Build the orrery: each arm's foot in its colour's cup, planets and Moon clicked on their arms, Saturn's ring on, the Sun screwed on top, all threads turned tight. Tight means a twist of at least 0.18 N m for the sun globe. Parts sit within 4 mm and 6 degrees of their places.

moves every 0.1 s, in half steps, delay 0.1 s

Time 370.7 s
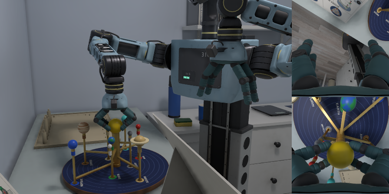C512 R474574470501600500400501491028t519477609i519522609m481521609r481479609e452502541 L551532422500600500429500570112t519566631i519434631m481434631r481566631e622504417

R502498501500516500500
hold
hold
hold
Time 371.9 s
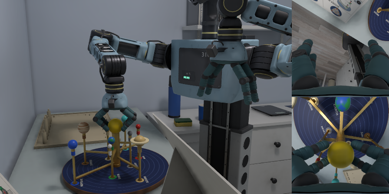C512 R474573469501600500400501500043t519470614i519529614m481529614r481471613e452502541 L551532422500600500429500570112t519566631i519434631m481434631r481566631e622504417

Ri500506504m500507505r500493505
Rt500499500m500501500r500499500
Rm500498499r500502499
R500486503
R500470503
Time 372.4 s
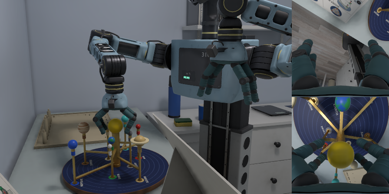C512 R474573469501600500400501500061t519462620i519539620m481539620r481461620e452502541 L551532422500600500429500571112t519566631i519434631m481434631r481566631e622504417

R500440503
R500410503e508462509
R500390490e515454496
R500380473e524450481
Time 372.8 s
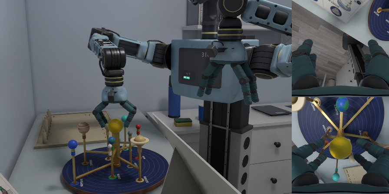C512 R474566469500600500400500500060t519462620i519539620m481538620r481462620e452499543 L551532422500600500429500571112t519566631i519434631m481434631r481566631e622504417

R501388448e534458455
R503402430e541470436
R501428428
R501450438
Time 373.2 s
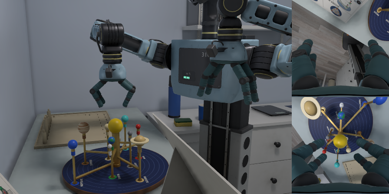C512 R473548463501600500400501500060t519462620i519539620m481538620r481462620e457491538 L551532422500600500429500570112t519566631i519434631m481434631r481566631e622504417

R502472461
R502484481
hold
hold
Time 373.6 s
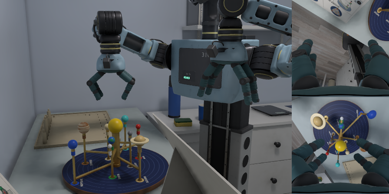C512 R474541454501600500400501500060t519462620i519539620m481538620r481462620e461490530 L551533422500600500429500571112t519566631i519434631m481434631r481566631e622504417

hold
hold
hold
hold
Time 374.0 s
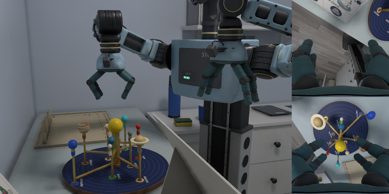C512 R474541454501600500400501500060t519462620i519539620m481538620r481462620e462490530 L551532422500600500429500571112t519566631i519434631m481434631r481566631e622504417

R499500504
hold
hold
hold
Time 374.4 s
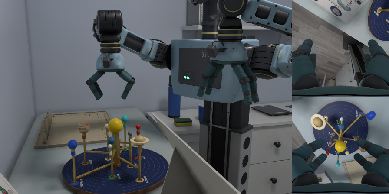C512 R474541454500600500400500500060t519462620i519539620m481538620r481462620e462490530 L551532422500600500429500571112t519566631i519434631m481434631r481566631e622504417

done
